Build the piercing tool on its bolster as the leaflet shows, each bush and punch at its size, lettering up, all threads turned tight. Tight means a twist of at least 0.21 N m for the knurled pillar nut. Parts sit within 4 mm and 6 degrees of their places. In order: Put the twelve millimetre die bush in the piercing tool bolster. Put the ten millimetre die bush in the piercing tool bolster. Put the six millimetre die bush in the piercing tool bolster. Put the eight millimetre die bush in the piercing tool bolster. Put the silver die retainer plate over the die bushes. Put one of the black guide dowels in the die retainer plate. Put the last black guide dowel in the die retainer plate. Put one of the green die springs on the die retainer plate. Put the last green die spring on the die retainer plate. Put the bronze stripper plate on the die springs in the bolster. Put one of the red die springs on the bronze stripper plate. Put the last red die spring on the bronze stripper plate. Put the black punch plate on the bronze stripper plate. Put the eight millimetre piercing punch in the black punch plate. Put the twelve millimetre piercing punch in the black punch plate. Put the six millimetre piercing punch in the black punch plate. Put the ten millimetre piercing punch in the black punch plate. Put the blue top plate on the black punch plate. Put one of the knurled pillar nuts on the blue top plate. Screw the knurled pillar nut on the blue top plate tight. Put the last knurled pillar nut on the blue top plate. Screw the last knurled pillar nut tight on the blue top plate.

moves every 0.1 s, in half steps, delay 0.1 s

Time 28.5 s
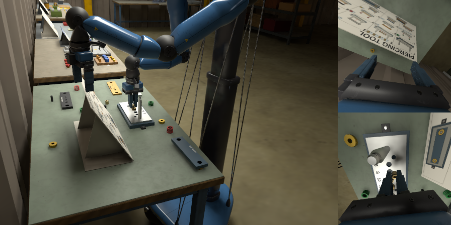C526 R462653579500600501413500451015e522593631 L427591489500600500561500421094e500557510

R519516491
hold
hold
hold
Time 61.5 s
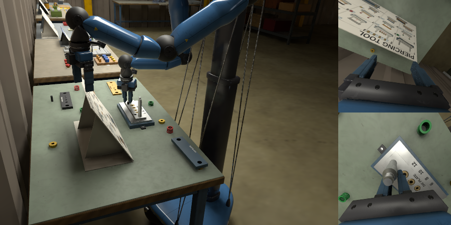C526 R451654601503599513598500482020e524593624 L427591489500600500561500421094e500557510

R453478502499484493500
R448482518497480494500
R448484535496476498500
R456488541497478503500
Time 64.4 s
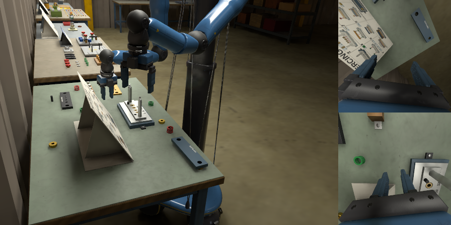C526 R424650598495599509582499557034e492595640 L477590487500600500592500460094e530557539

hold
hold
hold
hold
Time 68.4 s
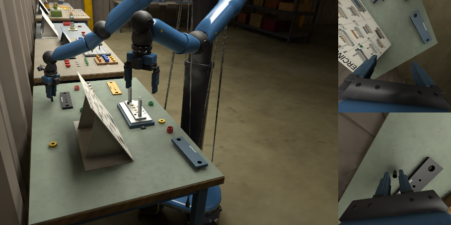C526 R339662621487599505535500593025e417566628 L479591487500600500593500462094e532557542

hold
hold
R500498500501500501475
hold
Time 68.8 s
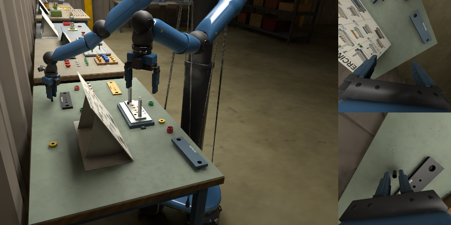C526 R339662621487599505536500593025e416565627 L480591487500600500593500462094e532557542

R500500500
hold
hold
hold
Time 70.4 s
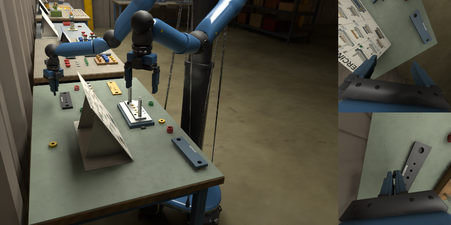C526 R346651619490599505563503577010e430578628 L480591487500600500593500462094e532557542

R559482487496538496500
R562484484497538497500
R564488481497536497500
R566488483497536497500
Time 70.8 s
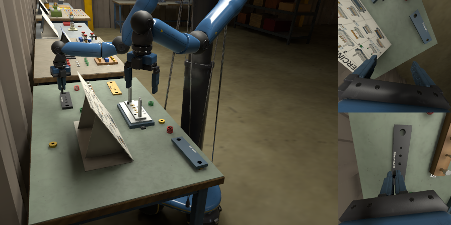C526 R359647616493600504583503556010e441585629 L479591487500600500593500462094e532557542

R566490483497536497500
R567492482499536496500
R569494480499536496500
R569494480497536497500
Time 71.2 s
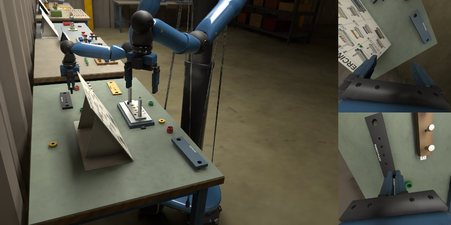C526 R374645612496600504595502531010e453590629 L479591487500600500593500462094e532557542

R567496479497536497500
R569496477499536496500
R570498476499536496500
R570498476500536497500
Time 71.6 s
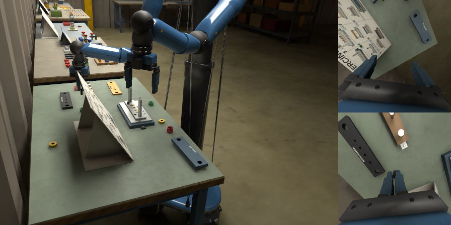C526 R389644607499600503600501504010e465593630 L479591487500600500593500462094e532557542

R570498476500536497500
R570500476499536496500
R569502475499536496500
R569500475500536497500
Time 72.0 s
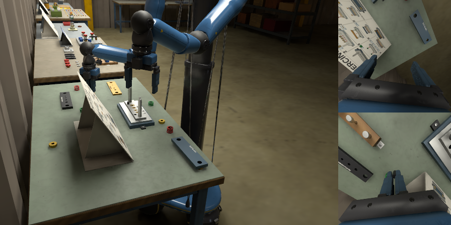C526 R405643602502600503597499476010e476595633 L479591487500600500593500462094e532557542

R568500473500536497500
R568502473500536497500
R565504473500536497500
R565504473500536497500
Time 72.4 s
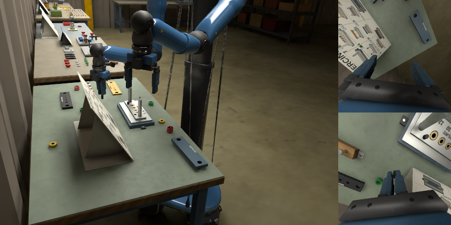C526 R420644596504600503587497450010e484596637 L479591487500600500593500462094e532557542

R565504473502536496500
R563504472502536496500
R562504470500536497500
R561504469500536497500
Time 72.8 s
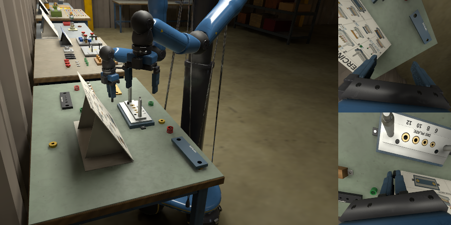C526 R434645590507600502570497428010e489595642 L479591487500600500593500462094e532557542

R559506470502536496500
R556506470502538496500
R554506470500538497500
R551508470501536499500
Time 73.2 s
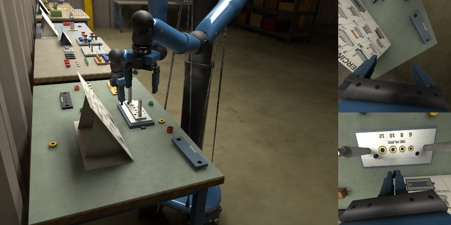C526 R447646583509600501547497412010e490595645 L480591487500600500593500462094e532557542

R548508469503536497500
R544508471502536496500
R539508472502536496500
R535508473502536496500
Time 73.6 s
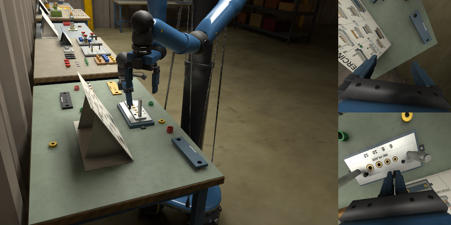C526 R458648576511599500520498402010e489595647 L479591487500600500593500462094e532557542

R526508476502536496500
R518508481502534496500
R509504489503520497500
R503500497501506499500
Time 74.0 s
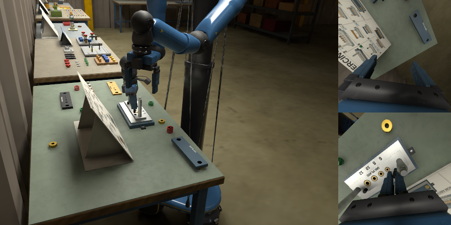C526 R464650571514599499493500400010e487595645 L479591487500600500593500462094e532557542

hold
hold
R500504500499500501500
R500510500
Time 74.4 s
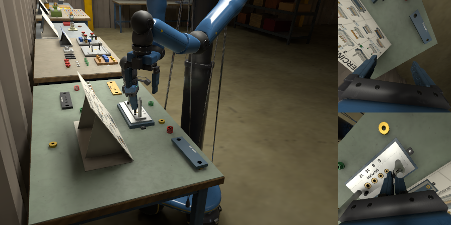C526 R465650571514599499490501400010e487595645 L479591487500600500593500462094e532557542

R500510500
R500508500
R500508500
R500508500
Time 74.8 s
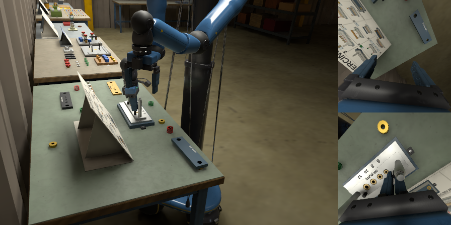C526 R465652571514599499490500400010e487595645 L479591487500600500593500462094e532557542

hold
R500500500
hold
hold
R500510500
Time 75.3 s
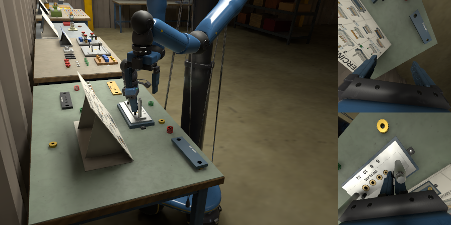C526 R465653571514599499490500400010e487595645 L479591487500600500593500462094e532557542

R500520500
R500518500
R500512500
R500508500
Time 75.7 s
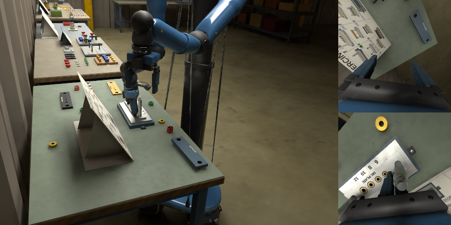C526 R465657571514599499490500400010e487595645 L479591487500600500593500462094e532557542

R500506500
hold
hold
hold
R500504500500500500510
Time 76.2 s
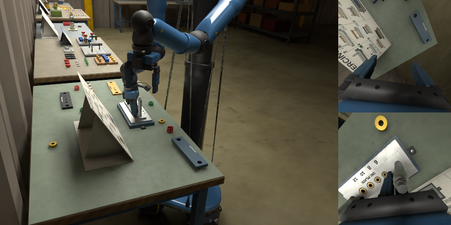C526 R465657571514599499490500400010e487595645 L480591487500600500593500462094e532557542

hold
hold
hold
R499492501
R500476503
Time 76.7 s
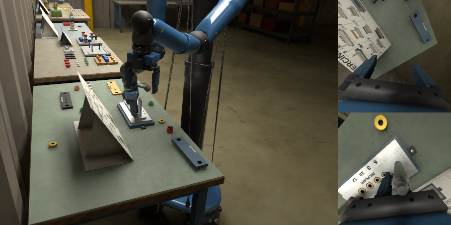C526 R465658570514599499490500400020e487595645 L479591487500600500593500462094e532557542

R497464506500492500500
R490460509503480503500
R485460516504470504500
R488462522504466504500
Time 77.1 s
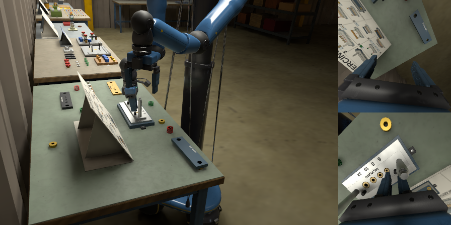C526 R463651572513599500498500400020e487595645 L480591487500600500593500462094e532557542

R495464527506464503500
R503468533506464503500
R508474536506466503500
R514478539506466503500
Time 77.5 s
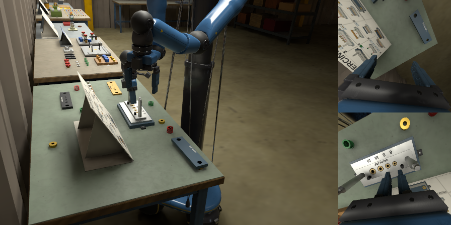C526 R462643577509599506525504403020e488595647 L479591487500600500593500462094e532557542

R515484540507466502534
R519488542506466500500
R521492541506464500500
R522496539506464500500
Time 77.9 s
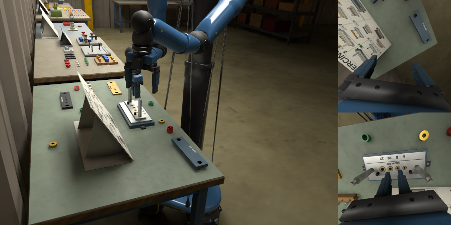C526 R465639586505599512549508413027e490594653 L480591487500600500593500462094e532557542

R522500539506466500500
R522502539506466500500
R525506542507466499500
R526508544509466498500
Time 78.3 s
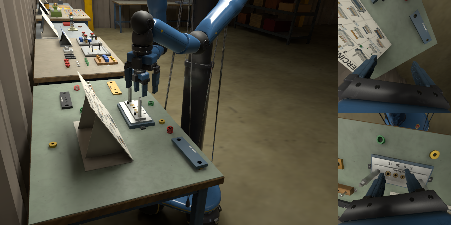C526 R470639595501599517571512430054e490592662 L479591487500600500593500462094e532557542

R524510543511466498500
R522512545511468498500
R522514545510468496500
R521516541510466493500
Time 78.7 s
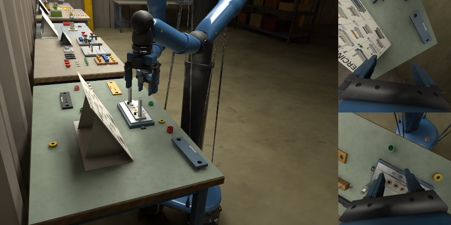C526 R476641605497597524586515452054e488589670 L480591487500600500593500462094e532557542

R520518539510466493500
R518520538510468496500
R516520535512468495500
R514522533510466493500
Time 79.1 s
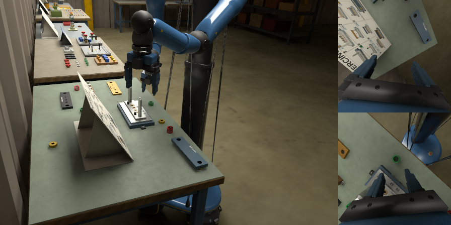C526 R480646614493595530596515477054e483587676 L480591487500600500593500462094e532557542

R511524530510466493500
R509524530512468492500
R506524527512468492500
R503524521512468492500
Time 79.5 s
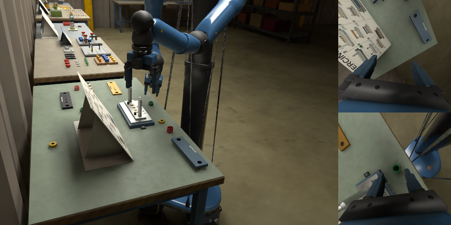C526 R483651621489593536599511504054e477586678 L479591487500600500593500462094e532557542

R499522514513470491500
R494518508513470491500
R493512504509476492500
R499506501504488496500
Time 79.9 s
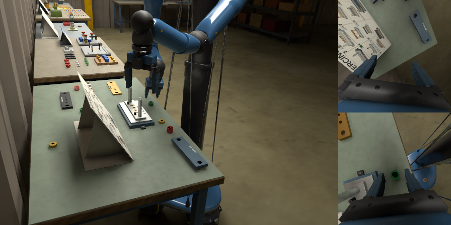C526 R482656624485590542596502528054e476586676 L479591487500600500593500462094e532557542

hold
R500498500
hold
R500510500500500500491
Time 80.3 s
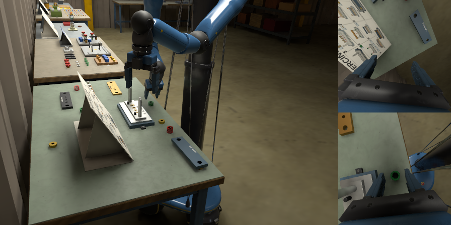C526 R482657624485589543594500533054e476586676 L479591487500600500593500462094e532557542

R500526497
R499536496
R499534499
R500528500
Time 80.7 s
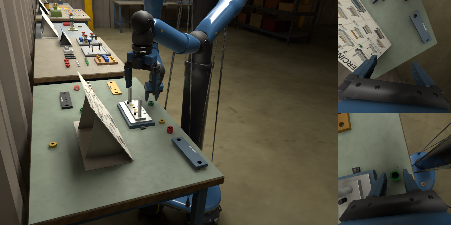C526 R482662624485589543594500533045e476587674 L479591487500600500593500462094e532557542

R500518500
R500510500
R500504500
hold
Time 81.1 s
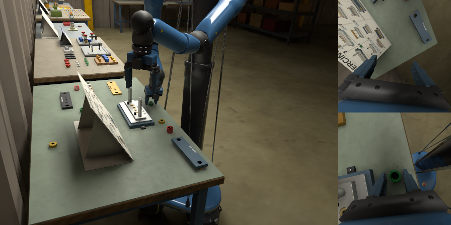C526 R482666624485589543594500533045e477588673 L479591487500600500593500462094e532557542

R500500500499500501460
R500500500499500501460
R501500501500500500460
hold
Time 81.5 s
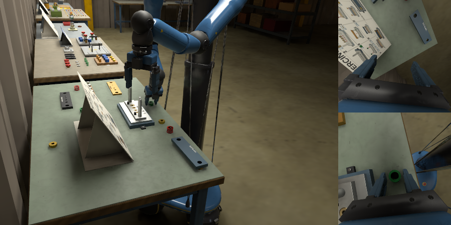C526 R482666624484589542594501533045e476588673 L479591487500600500593500462094e532557542

R500498500500500500467
hold
hold
hold
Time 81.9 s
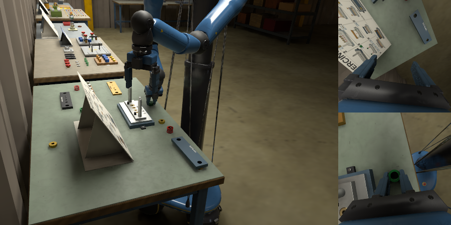C526 R482666624484589543594501533028e476588673 L479591487500600500593500462094e532557542

R500498500
R500484500499494499500
R500466497497486497500
R498452489496478496500
R494442479495470494500
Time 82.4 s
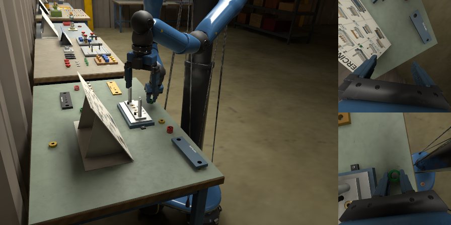C526 R482661623483590540592500540028e475587675 L479591487500600500593500462094e532557542

R491438467495466494500
R492440459494466497500
R492448453494468500500
R492456450494470500500
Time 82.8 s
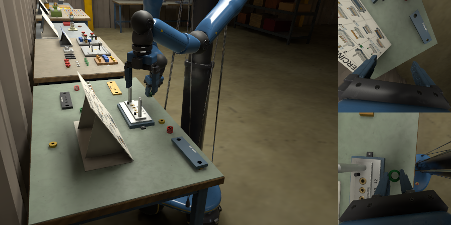C526 R480648615477592531579499562028e474586675 L479591487500600500593500462094e532557542

R491460443492470500500
R490460433489470500500
R489460426489468500500
R488462424490466501500
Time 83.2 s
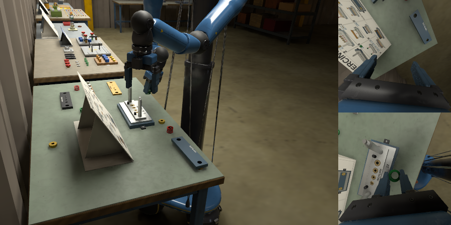C526 R478639602472594518562503578028e475589670 L479591487500600500593500462094e532557542

R486462426491466505500
R486464426493466507500
R486466429495466507500
R484470433500466508500
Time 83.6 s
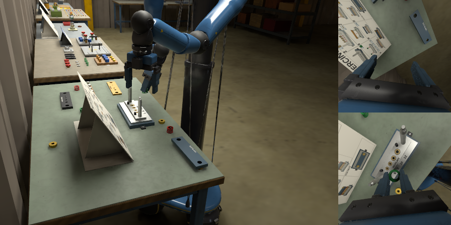C526 R475631585466594504539510592028e479592660 L479591487500600500593500462094e532557542

R484476438504466510500
R484482444507468510500
R486490456511470509500
R490498466512470508500
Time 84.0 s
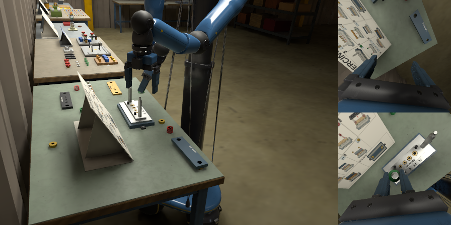C526 R471626572460592499514507599028e481595649 L479591487500600500593500462094e532557542

R495504474510470507500
R499508482507474507500
R500506492503484506500
hold
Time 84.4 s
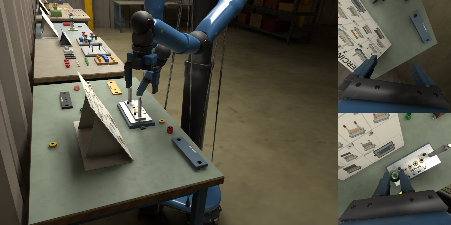C526 R470627566455589497494500600028e482595644 L479591487500600500593500462094e532557542

R501500501500500500500
R500500500
hold
R503506500
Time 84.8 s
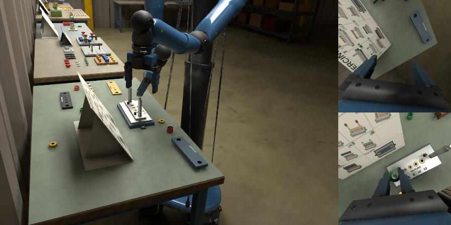C526 R470627566455589496493500600028e482595644 L479591487500600500593500462094e532557542

R503510500
R501510501
R501510501
R501508501
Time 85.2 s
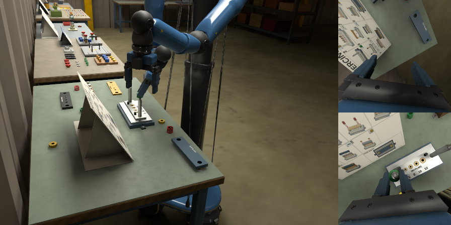C526 R471629566455589496493500600028e482595645 L479591487500600500593500462094e532557542

R500510500
R500520500
R500530500
R500534500
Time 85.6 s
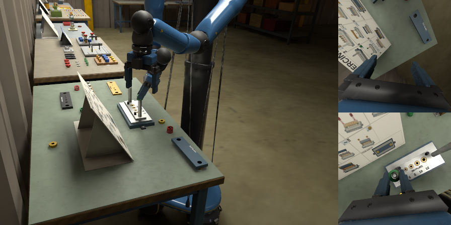C526 R471633567455589497493500600028e482595646 L479591487500600500593500462094e532557542

R500534500
R500534500
R501534501
R501534501
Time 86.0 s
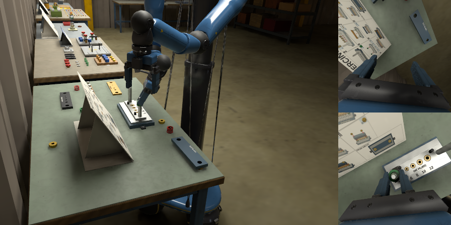C526 R471641566455589497493500600028e482595646 L479591487500600500593500462094e532557542

R500534500
R500534500
R501534501
R501534501
